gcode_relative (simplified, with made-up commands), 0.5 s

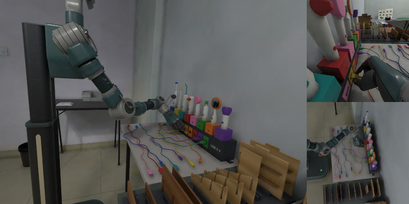R 639 -81 53, 64 -9 -76, -13 -99 1, 2, tips 14 36 124, 15 61 126, 7 45 63, -11 43 56, -22 42 51. Base. Camera 154 -820 355, 35 92 -17, 94 -34 6

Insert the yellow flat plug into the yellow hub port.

G91 G1 X3.0 Y0.6 Z0.2 A0.3 B-0.2 C-0.9 S0.0
M100 (thumb) -1.1 0.0 -0.6
